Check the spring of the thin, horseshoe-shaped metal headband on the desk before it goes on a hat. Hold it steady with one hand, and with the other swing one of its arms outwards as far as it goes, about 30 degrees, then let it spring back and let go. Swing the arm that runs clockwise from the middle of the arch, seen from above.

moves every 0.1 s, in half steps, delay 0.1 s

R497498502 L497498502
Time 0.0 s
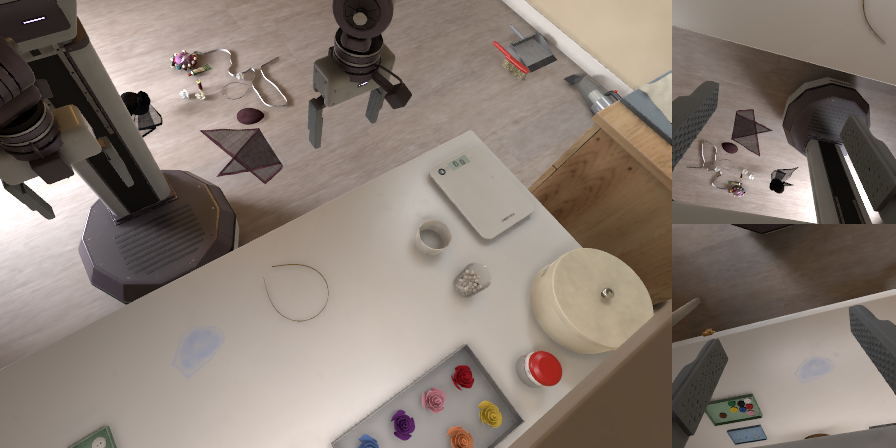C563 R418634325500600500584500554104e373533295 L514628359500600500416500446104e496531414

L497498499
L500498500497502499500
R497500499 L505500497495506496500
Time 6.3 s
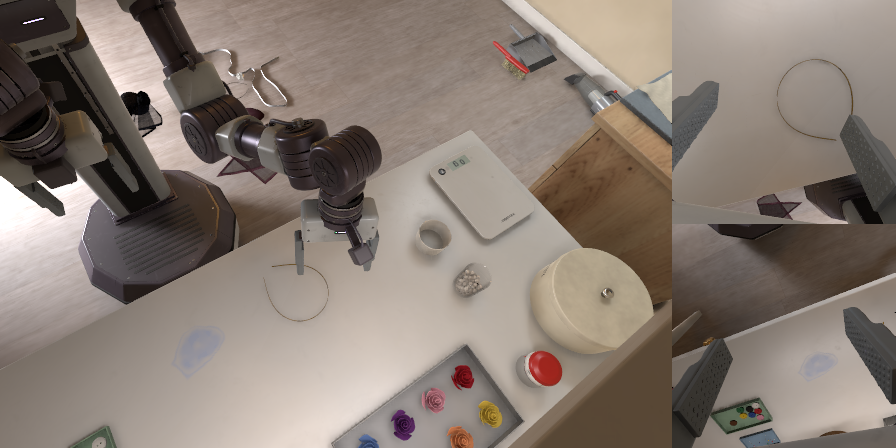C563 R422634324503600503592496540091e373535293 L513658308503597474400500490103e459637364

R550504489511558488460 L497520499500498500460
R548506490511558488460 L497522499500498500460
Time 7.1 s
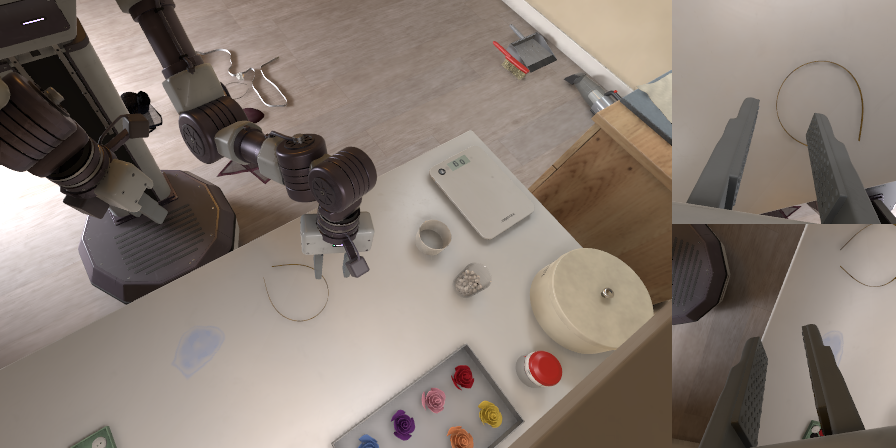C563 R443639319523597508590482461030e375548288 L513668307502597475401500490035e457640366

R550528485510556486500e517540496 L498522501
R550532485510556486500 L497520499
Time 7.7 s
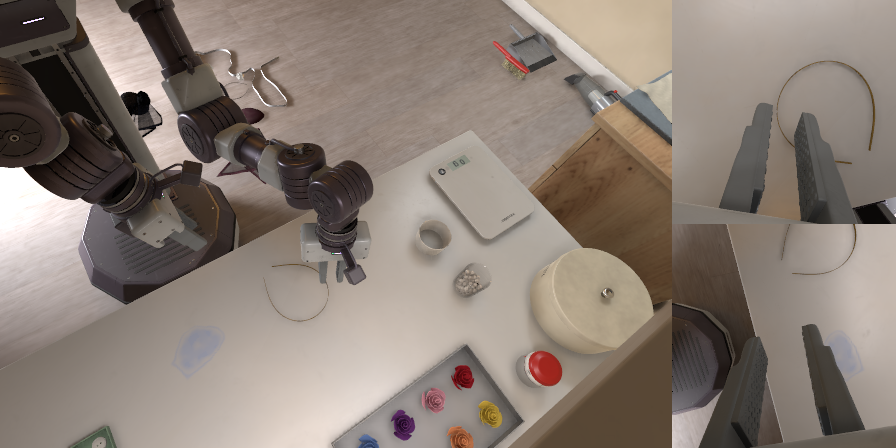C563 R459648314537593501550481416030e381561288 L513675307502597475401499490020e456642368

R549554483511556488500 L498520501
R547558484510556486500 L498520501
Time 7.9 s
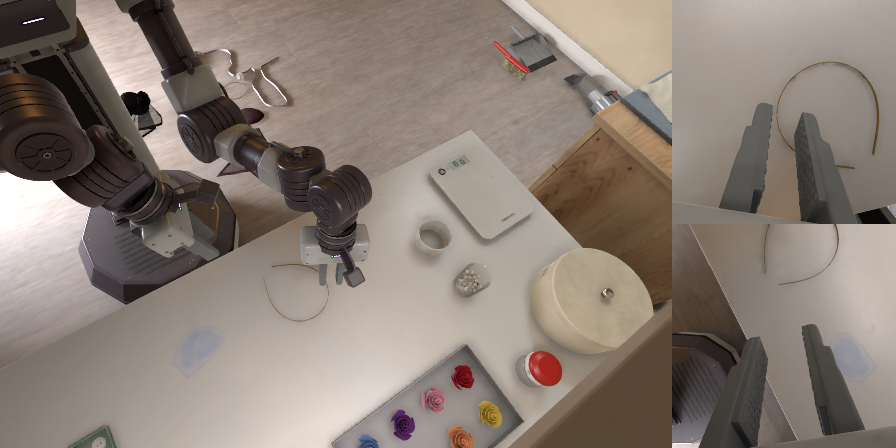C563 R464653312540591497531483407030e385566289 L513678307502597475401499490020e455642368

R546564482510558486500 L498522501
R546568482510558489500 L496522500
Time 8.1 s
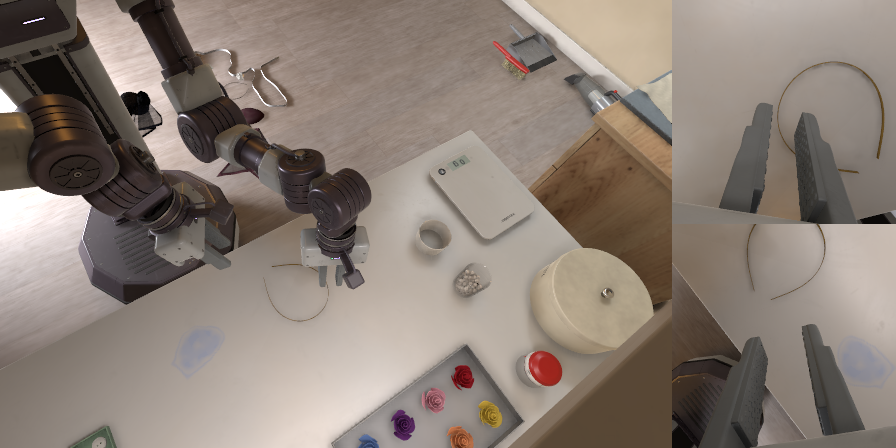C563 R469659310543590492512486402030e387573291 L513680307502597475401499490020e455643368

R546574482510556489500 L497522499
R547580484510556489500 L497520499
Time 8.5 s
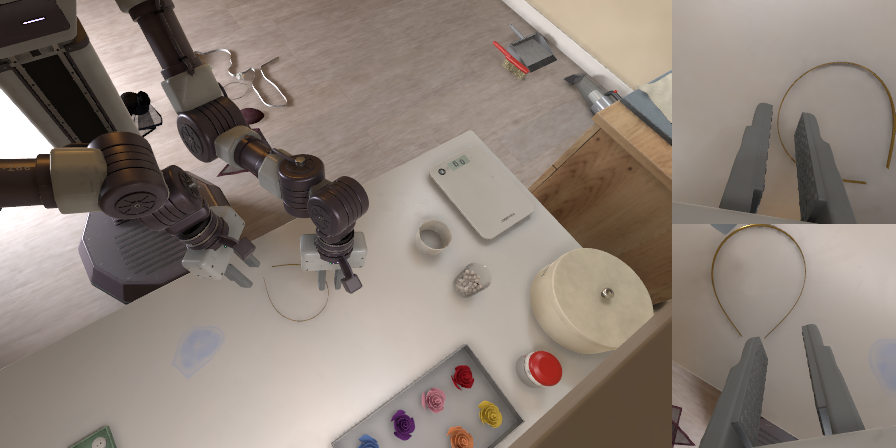C563 R479674306544588481472494404030e395588299 L513685306502597475401499490020e455643369

R522554490506534491500 L498512501
R510526493503518493500 L497504499
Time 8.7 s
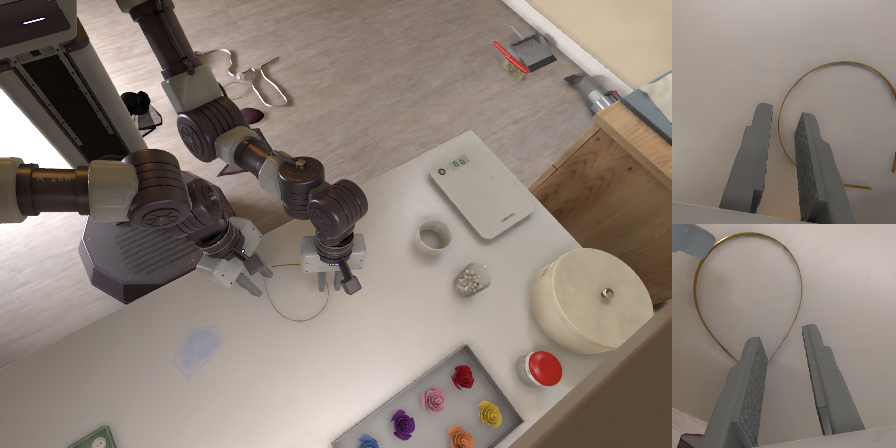C563 R483683305543587477456498410030e398595304 L513687307502597475401499490020e454644370

R502508499
hold
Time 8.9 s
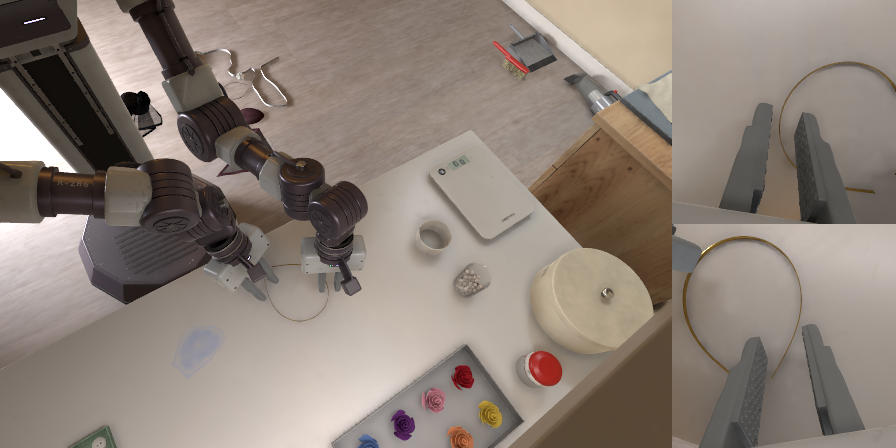C563 R485686304543587475449500414030e399598307 L513688306502597475401499490020e454644370

hold
hold
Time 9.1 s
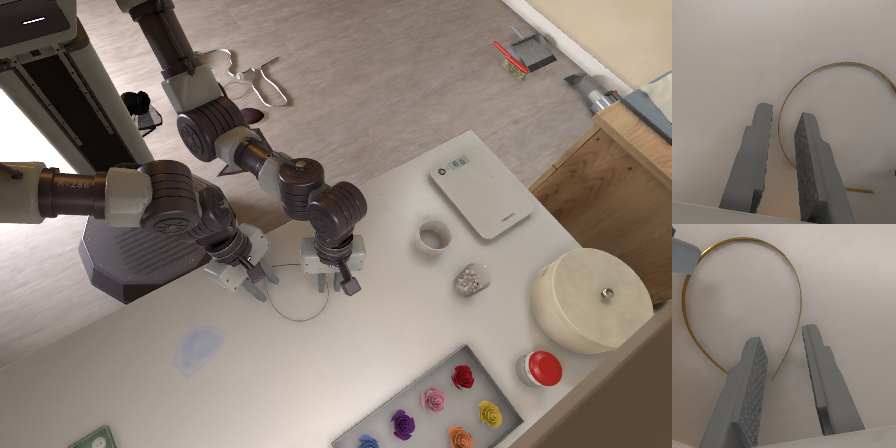C563 R485686304543586474449500414030e399599307 L513688306502597475401500490020e454644370

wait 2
R496496500
hold
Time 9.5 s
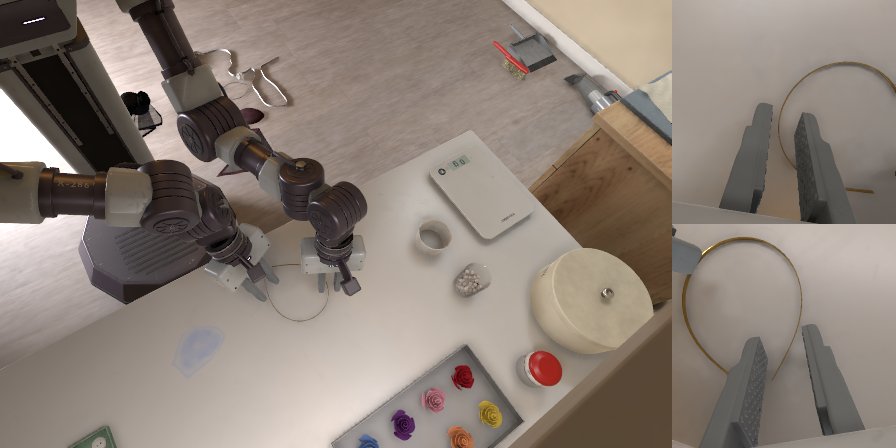C563 R485686304543586474449500414030e399599307 L513688306502597475401499490020e454644370

hold
R498496501
hold
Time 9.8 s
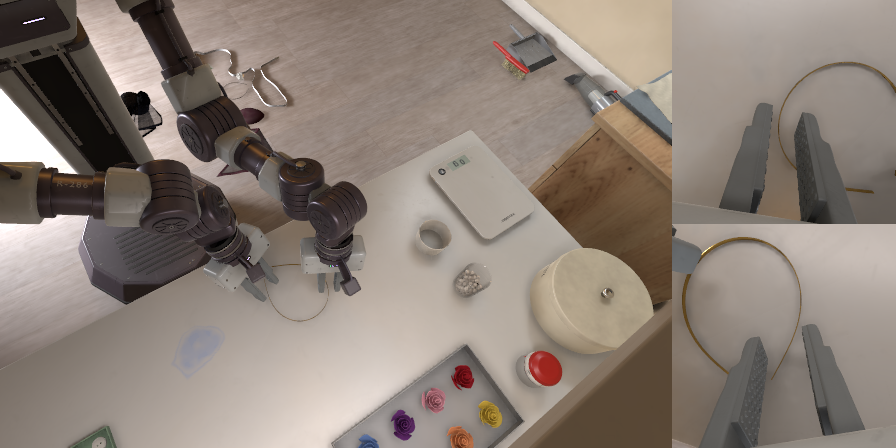C563 R485686304543586474449500414030e399598306 L513688306502597475401499490020e454644370

hold
R496506500 L496506500499500498500
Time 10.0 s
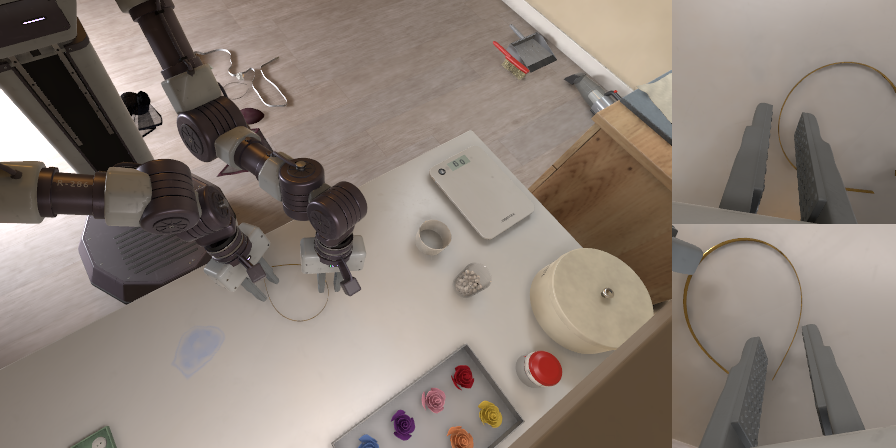C563 R485686304543586474449500414030e399598306 L513688306502597475401499490020e454644370

R494512499499500503500 L496514500
R494516499 L496520500
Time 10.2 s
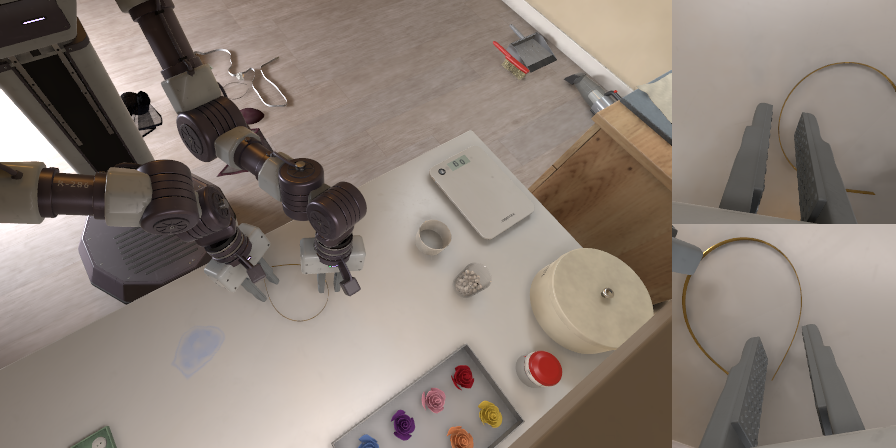C563 R485687304543586474449500414030e399599307 L513689306503597474401500490020e454644370

R497514499 L497516499
R497514502 L498516501
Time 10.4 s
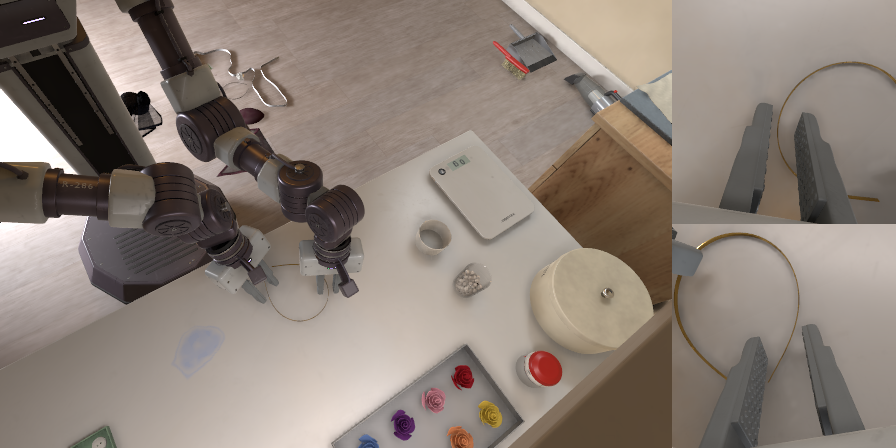C563 R485688304542587474449499414030e400599308 L513691306503597474401500490020e454645370

R497514502 L498514501499500498480
R497510502 L498512501
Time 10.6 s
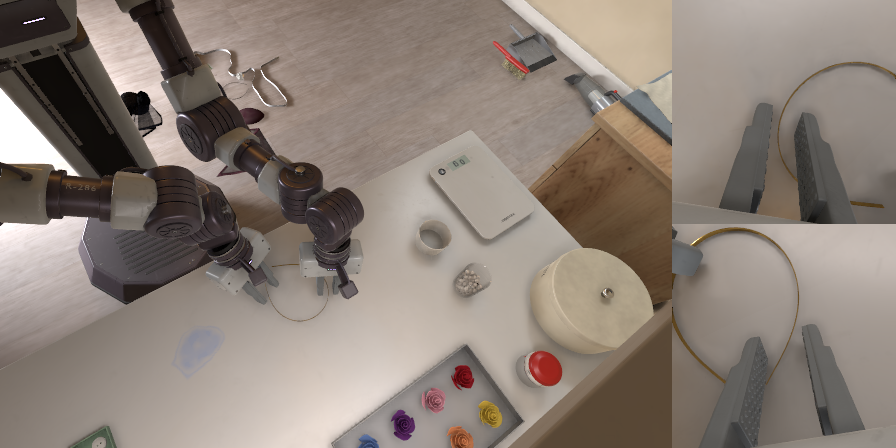C563 R485690304542587474449499414030e400600308 L513693306503597474401500490020e454645371

R497508502 L497508499
R496504500
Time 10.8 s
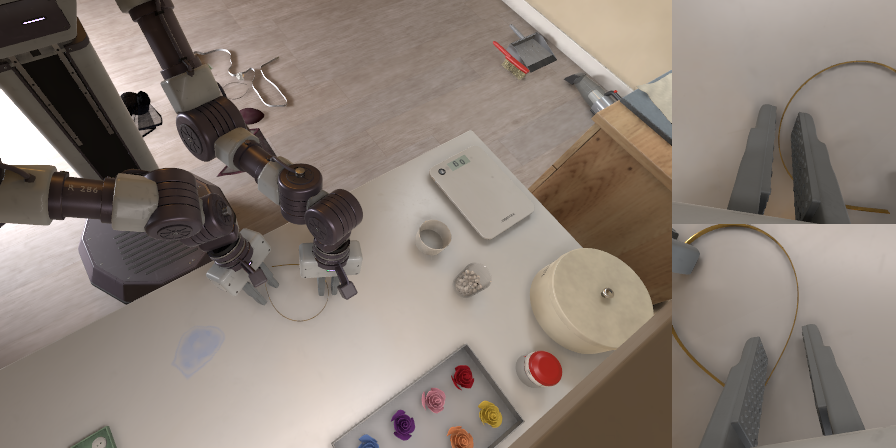C563 R485691304542587474449499414030e400601309 L513694306503596474401500490011e453645371

R494504499 L497500499
R492500495
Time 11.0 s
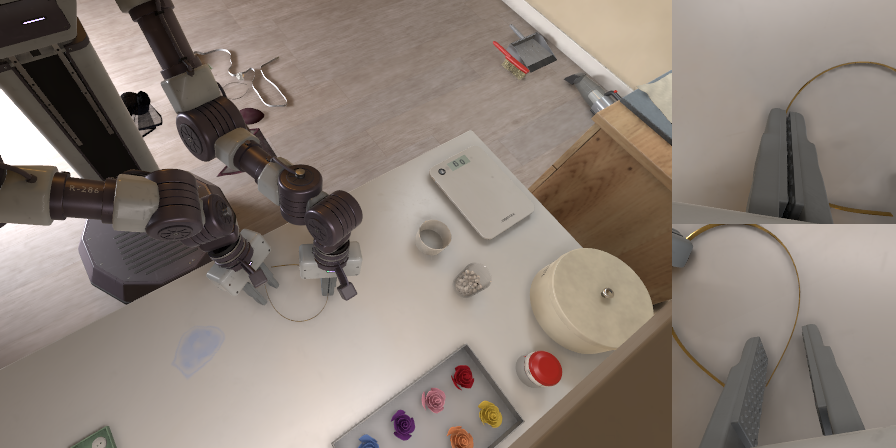C563 R485692304542587474449499414030e400602309 L513695306503596474401500490001e453645371

R490498495
R485496491
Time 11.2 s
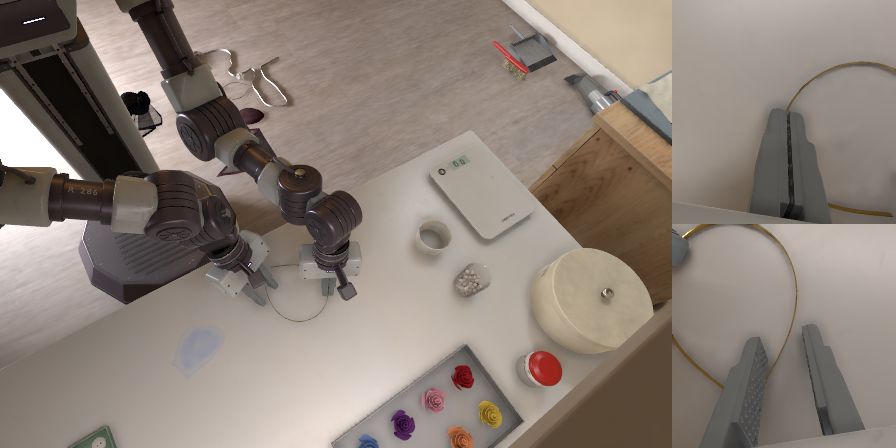C563 R484692303542587474449499414030e400602308 L513695306503596474401500490000e453645371

R480498487
R478498481
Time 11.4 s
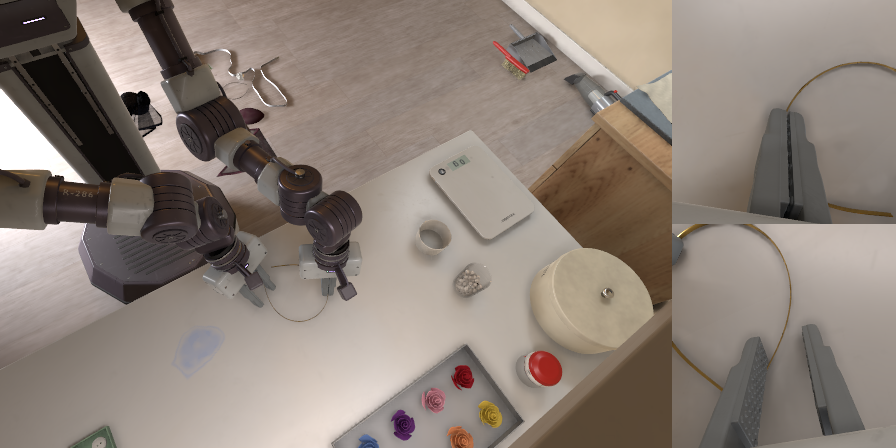C563 R483692302542587474449499414030e399602307 L513695306503596474401500490000e453645371

R479498478
R480498477
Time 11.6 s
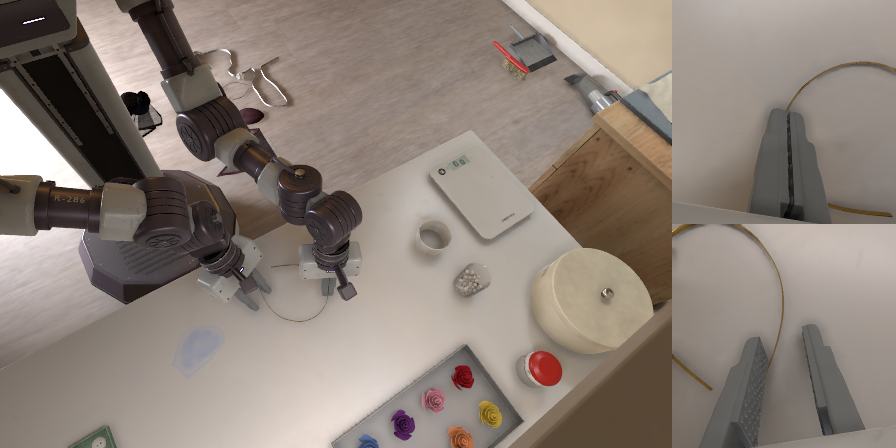C563 R481692301542587474449500414030e397602305 L513695306503596474401500490000e453645371

R480498477
R483498478
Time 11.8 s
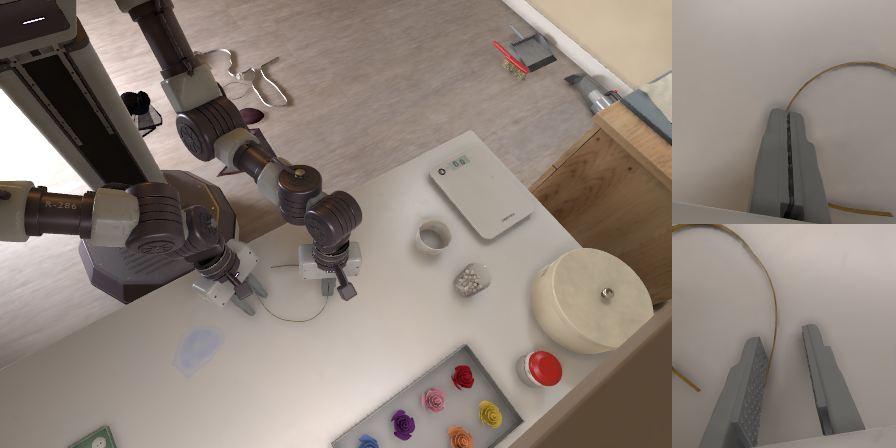C563 R479692298542587474449500414030e395602303 L513695306503596474401500490000e453645371

R485498476
R489498479
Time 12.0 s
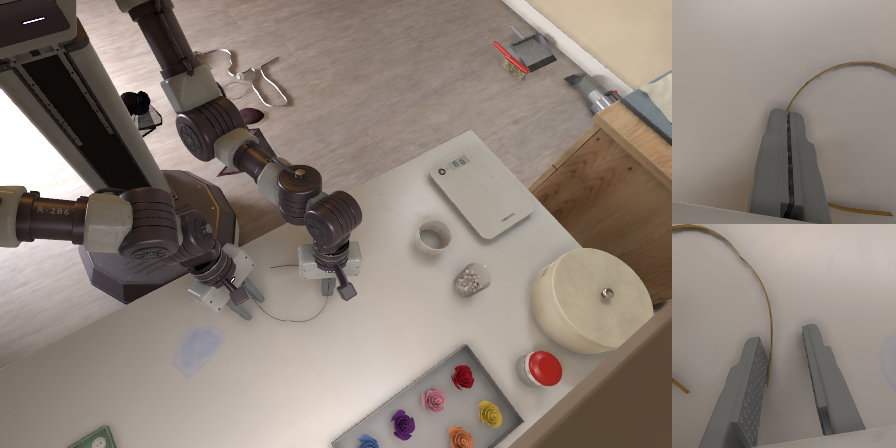C563 R478692296543587474449500414030e394601301 L513695306503596474401500490000e453645371

R490498480
R491498487
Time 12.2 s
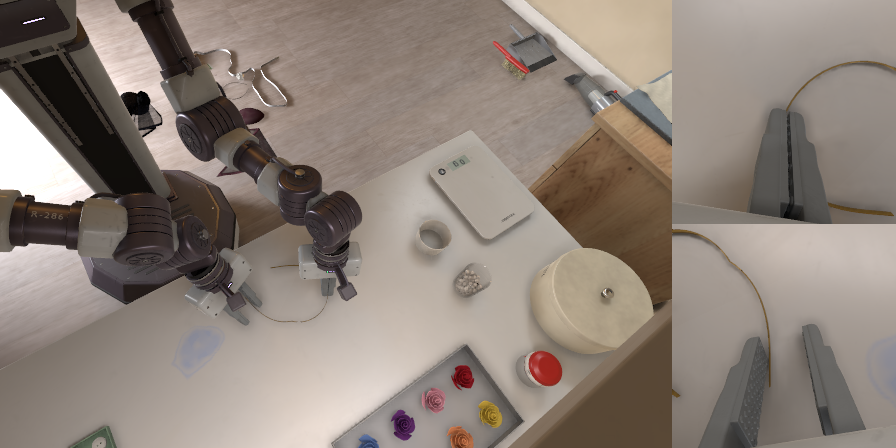C563 R477692294542587474449500414030e393601300 L513695306503596474401500489000e453645371

R492498488
hold
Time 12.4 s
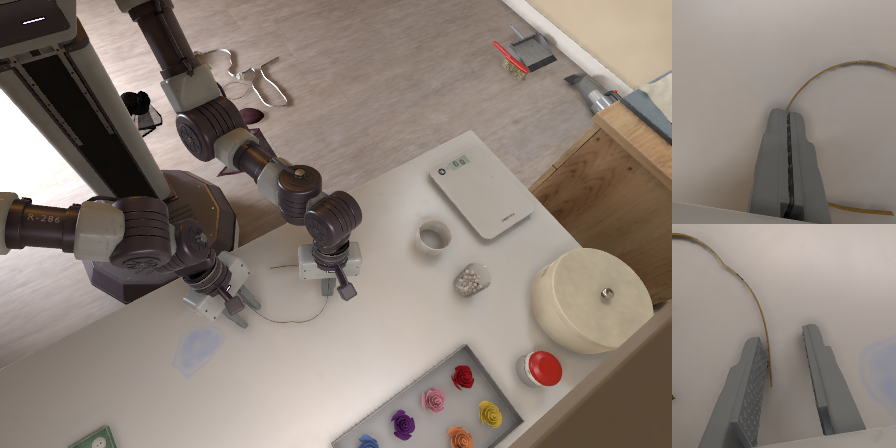C563 R477692293542587474449500414030e392601299 L513695306503596474401500489000e453645371

hold
hold
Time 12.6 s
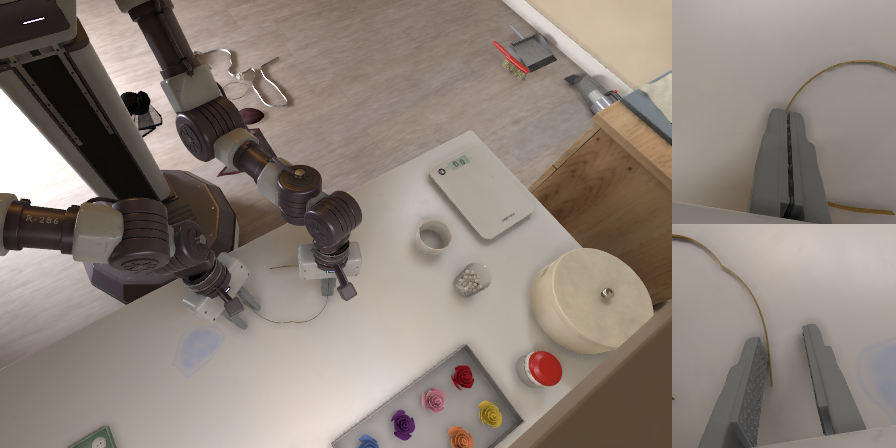C563 R477692292543587474449500414031e392601299 L513695306503596474401500489000e453645371

R498498508
R502498518
R508498531
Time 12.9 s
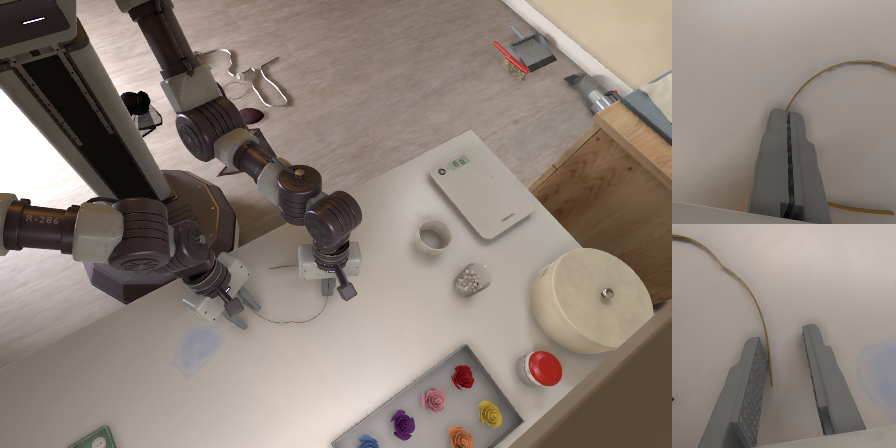C563 R477692292543587474449500414030e392601299 L512695306503596474401500489000e453645371

R514498536
R517498537
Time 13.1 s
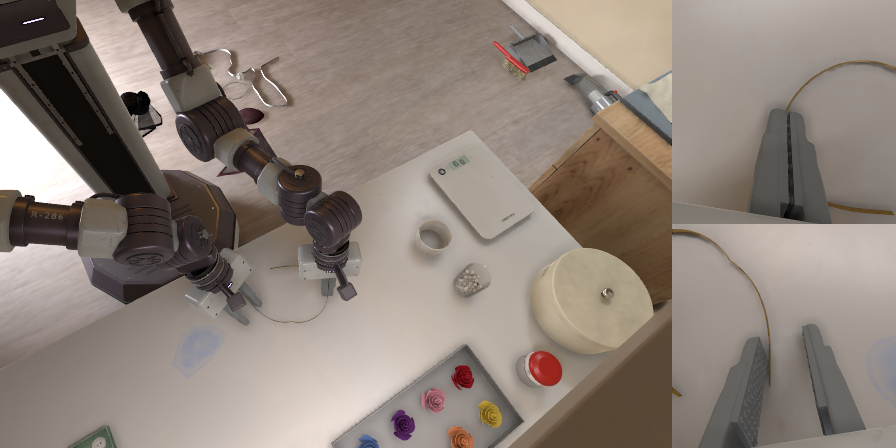C563 R478692295543587474449500414030e393601300 L512695306503596474401500489000e453645371

R519496533
R521496529
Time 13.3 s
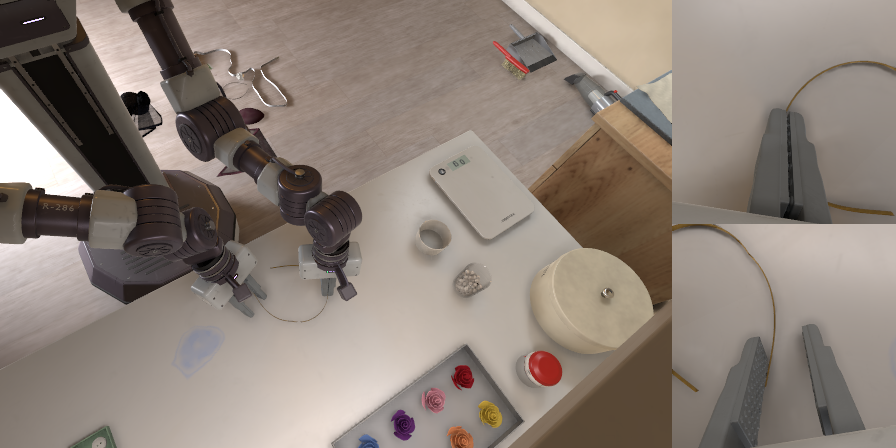C563 R480692299542587474449500414030e395602303 L513695306503596474401500489000e453645371

R522496524 L498498501500500500514
R515494516
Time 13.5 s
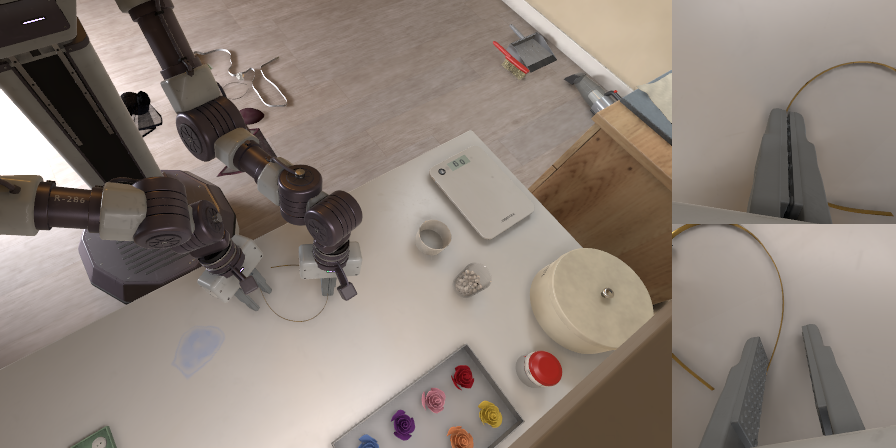C563 R482692302542587474449500414030e398602306 L513695306503596474401500490000e453645371

R509488511 L498496501
R502480503 L493496500
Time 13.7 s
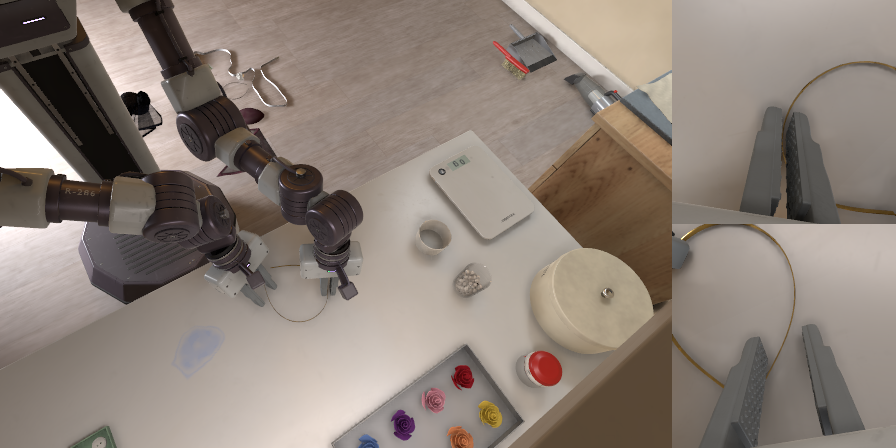C563 R484692304542587474449499414030e399602308 L513694306503596474401500489010e454645371

R498470501 L491494501
R497462499 L493484500
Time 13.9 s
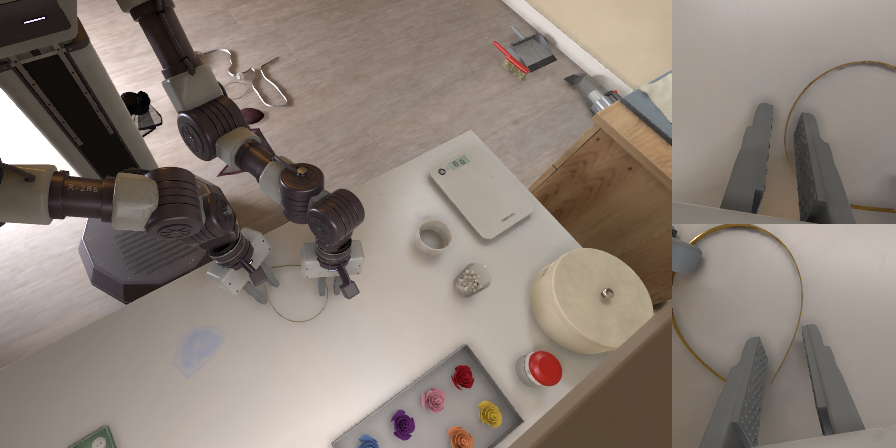C563 R485690304542587474449499414030e400601308 L513694306503596474401500489019e454645371

R497458502 L496476500
R497472502 L498480501
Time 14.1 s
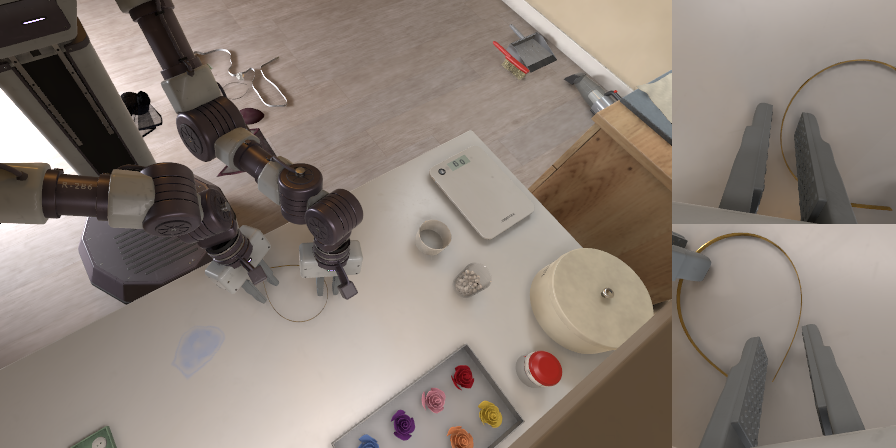C563 R485687304542587474449500414030e400599307 L513693306503597474401500490020e453645371

L498490501
R497498499 Le514494500
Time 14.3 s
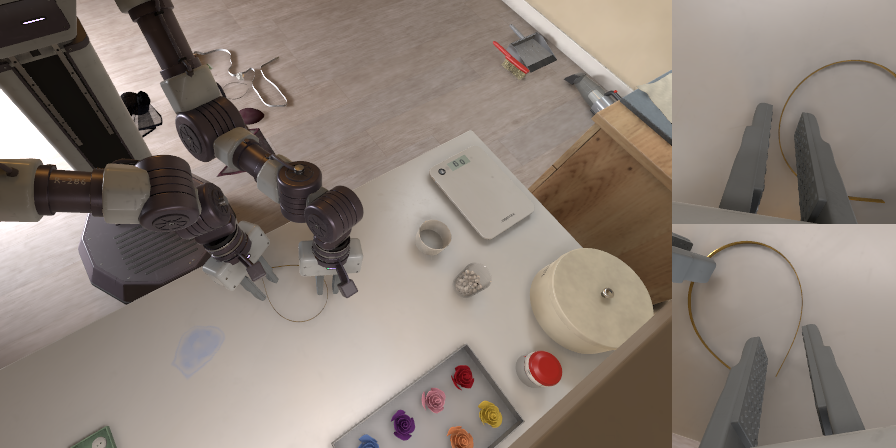C563 R485683304542587474449499414030e400597306 L512691306503596474401500490020e453645371

Re505494504
Le520490501
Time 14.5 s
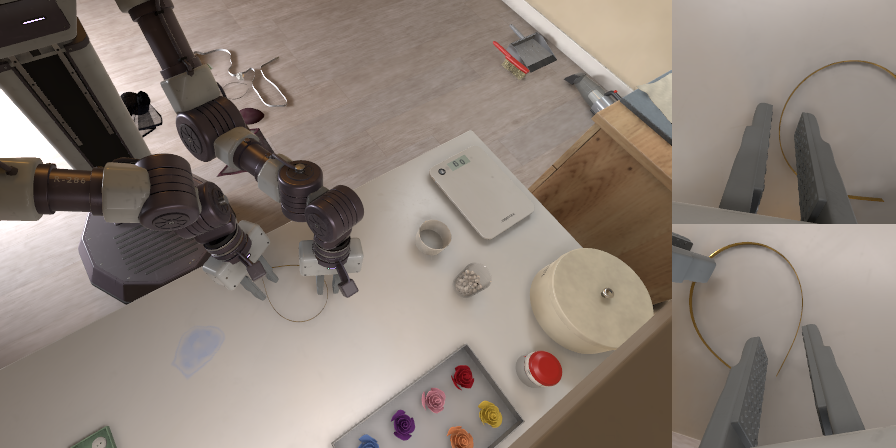C563 R485683304542587474449499414030e400597306 L513691306503597474401500490020e454645371

hold
Le527486502
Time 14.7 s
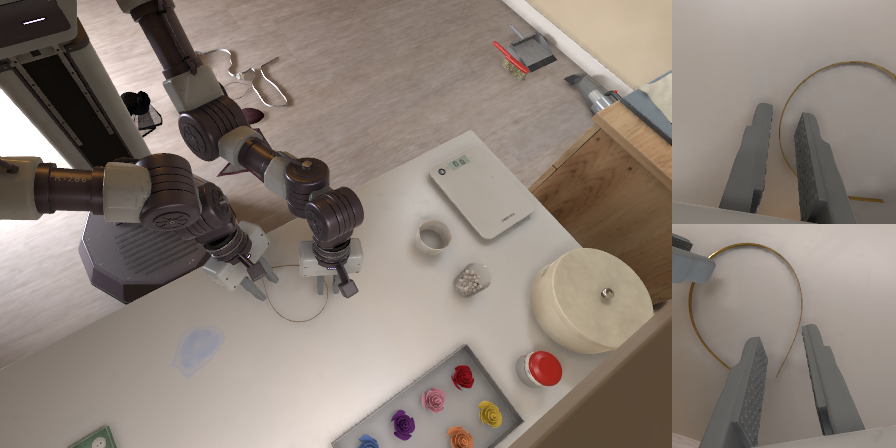C563 R485683304542587474449499414030e400596306 L513691306503597474401500490020e455644371

Le530484502
Le534482502
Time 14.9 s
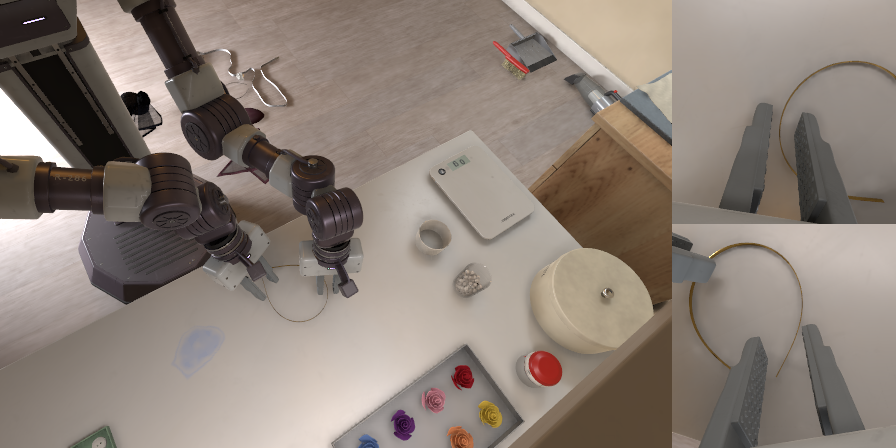C563 R485683304542587474449499414030e400596306 L513691306503597474401500490020e457644371

Le533480503
Le537478505
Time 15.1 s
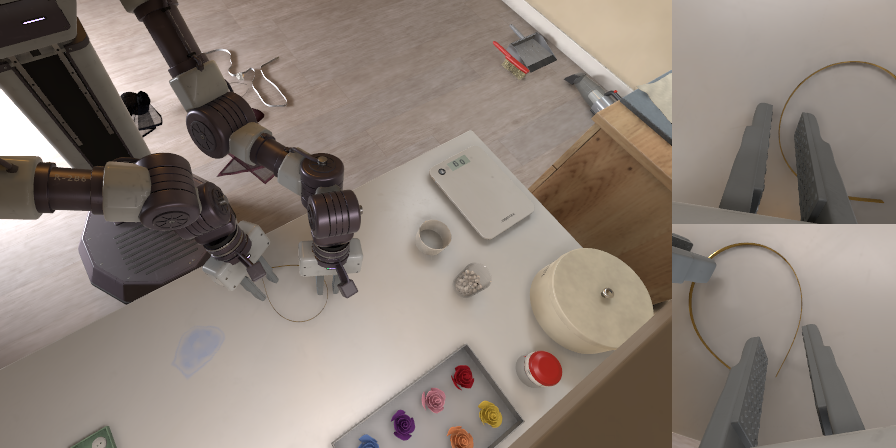C563 R485683304542587474449499414030e400596306 L513691306503596474401501489020e459642371

Le539476506
R497498502 Le543476508
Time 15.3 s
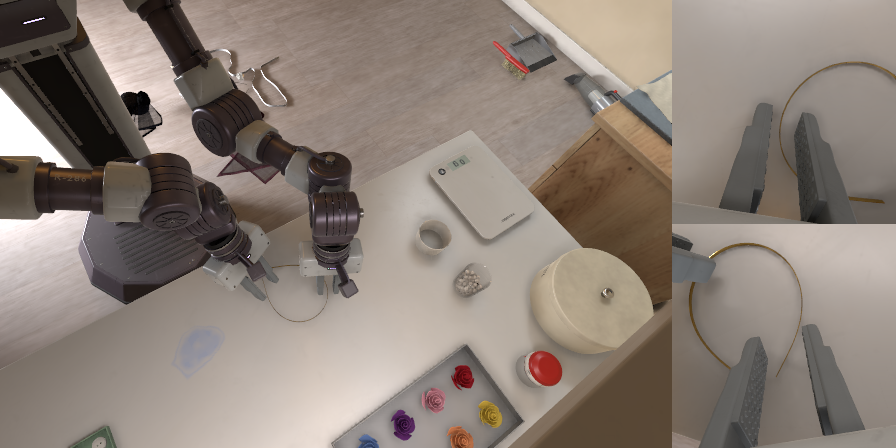C563 R485683304542587474449499414030e400596306 L513691306503596474401501489020e462641372

Le544474510
Le547470510
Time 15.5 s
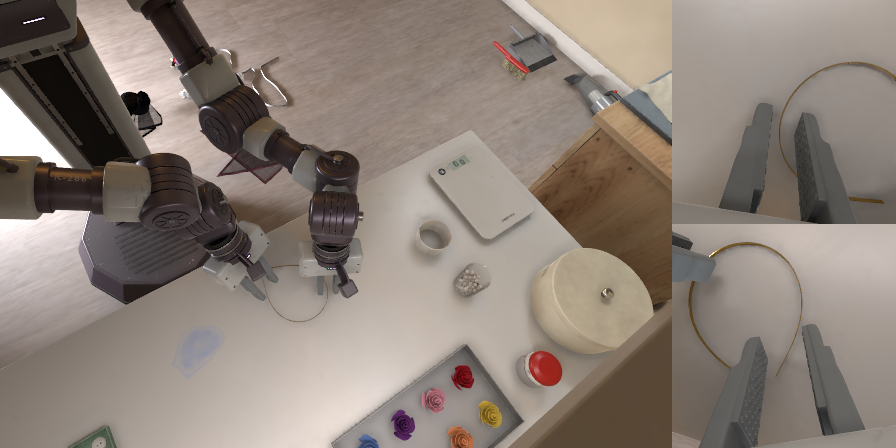C563 R485683304542587474449499414030e400596306 L513691306503596474401501489020e466639372

Le546468513
L497496502e545468514
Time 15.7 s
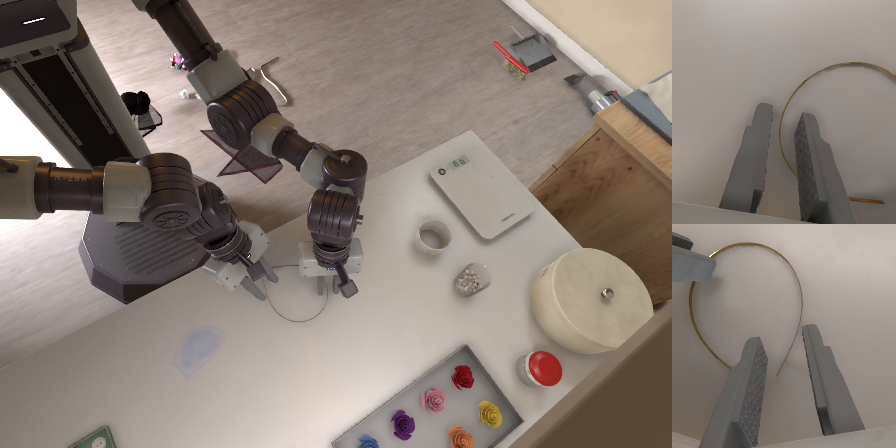C563 R485683304542587474449499414030e400596306 L513691306503596474401501489020e470636373

Le544468512
L497496502e541468512
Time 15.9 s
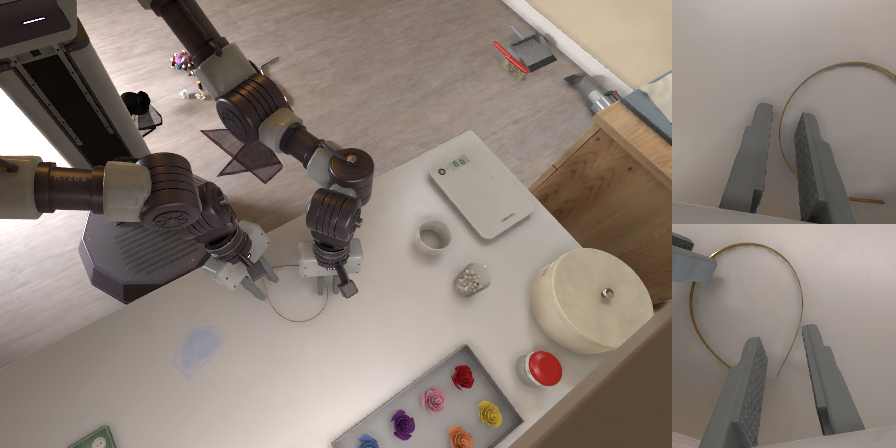C563 R485683304542587474449499414030e400596306 L513691306503596474401501489020e474634375

Le538468511
Le535466511
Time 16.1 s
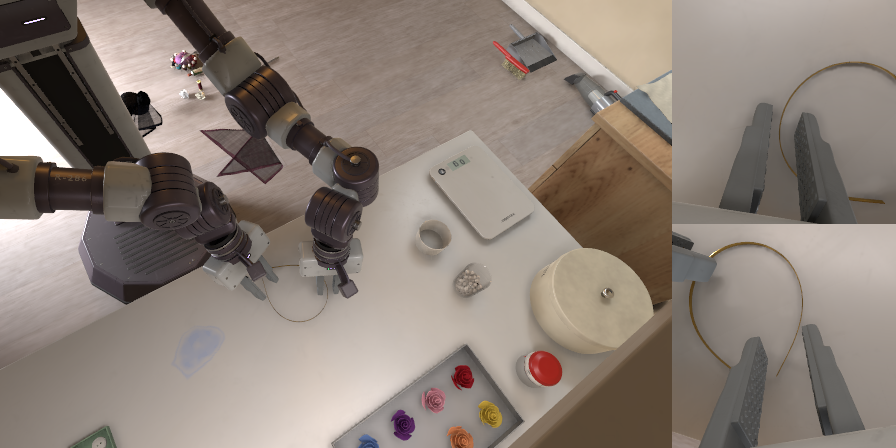C563 R485683304542587474449499414030e400596306 L513691306503597474401501489020e478631376

Le533468510
Le530466507
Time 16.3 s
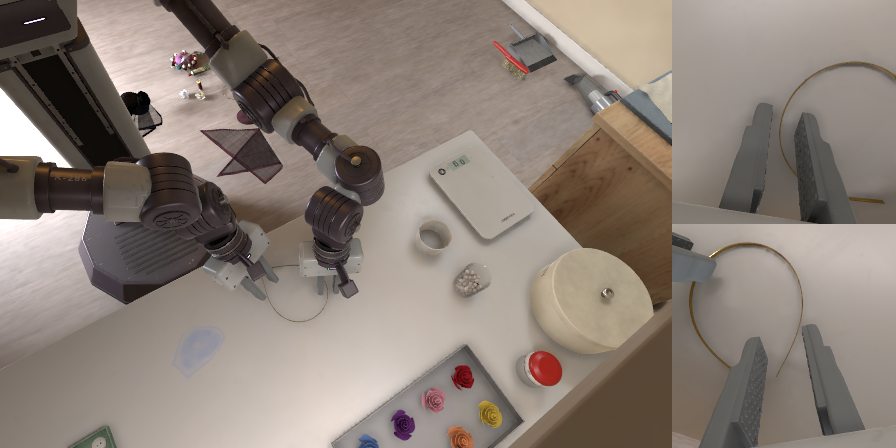C563 R485683304542587474449499414030e400596306 L513691306503597474401501489020e481628378

R494490502500500500540 L495488503500500500540e525470505
R488472503 L493470507500500500540e523472506
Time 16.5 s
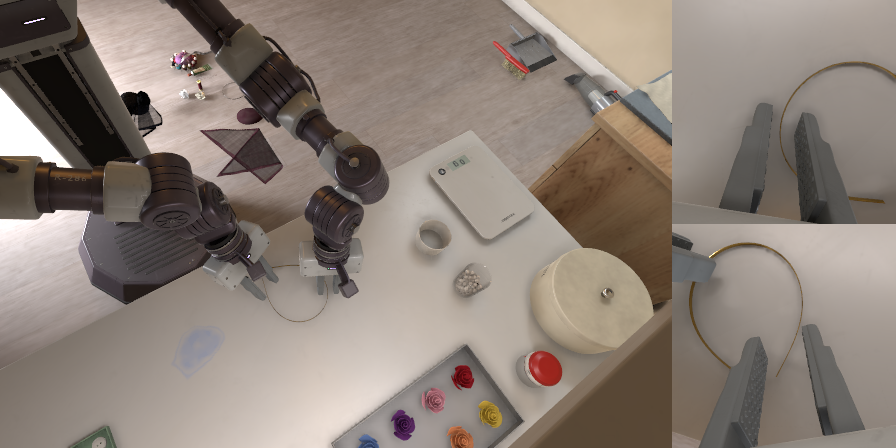C563 R485683304542587474449499414030e400596306 L513691306503597474401500490020e484625379

R484458505 L489454509499500498540e532462513
R481452507 L487448513500500500540e544444520
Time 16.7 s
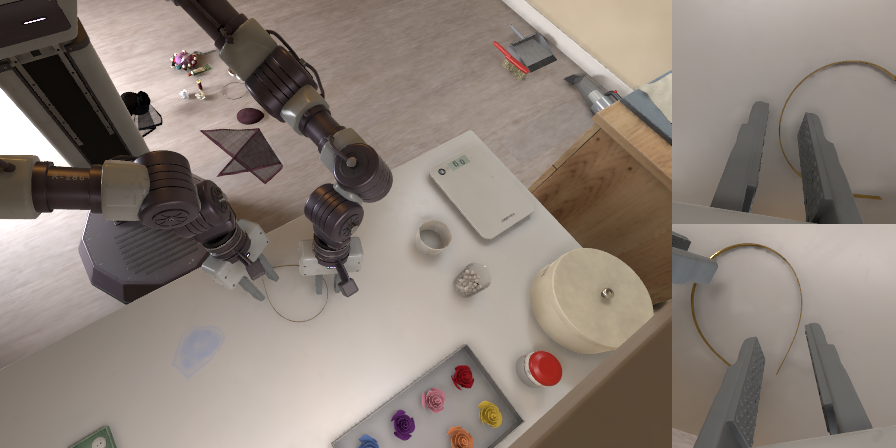C563 R484681304542587474449499414038e400595305 L512689307503597474401501489029e486623380

R479446509 L483444518500502500532e551430524
R469432511 L477430527e555416534
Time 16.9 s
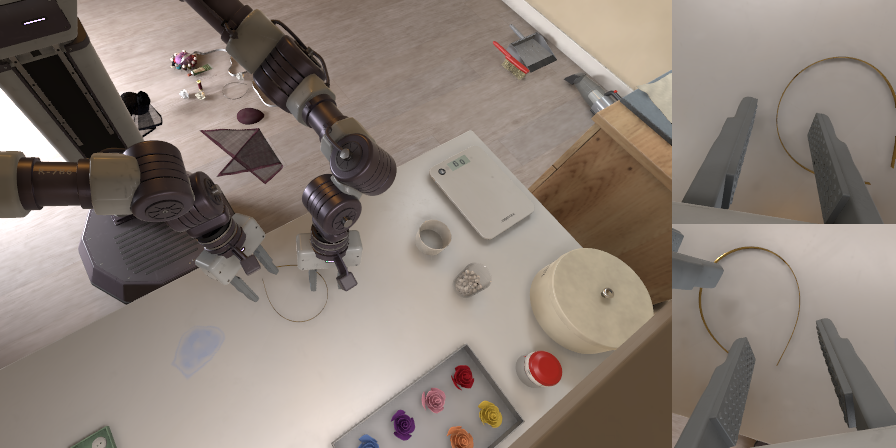C563 R483677305542587474449499414056e399592303 L511684307504596474401501489047e490618382

R458416515 L468414535e557402540
R448406519 L461404542499500503500e549398540
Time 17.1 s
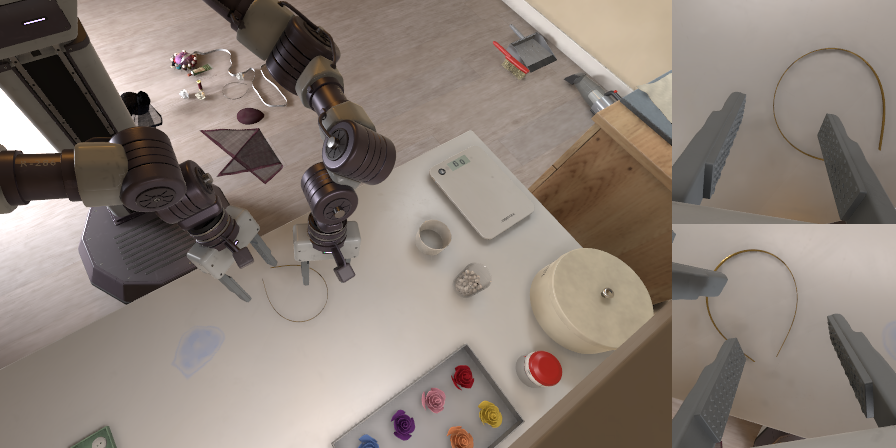C563 R480671306542587474449499414070e397588301 L510678310504596474401502490065e496611386

R447412517 L461410542e538408537
R464442511 L472442527501500502500e519444519
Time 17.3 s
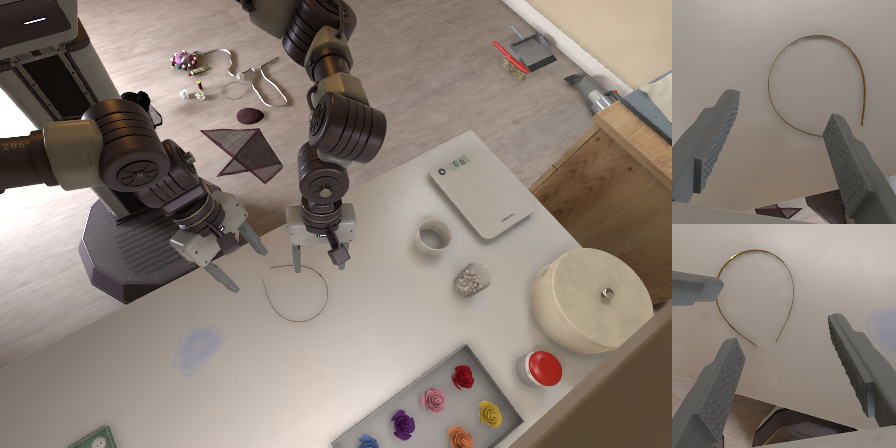C563 R475662307543587474449500414070e394582297 L506669314504596474401501490070e501601391

L488476510e506476501
hold
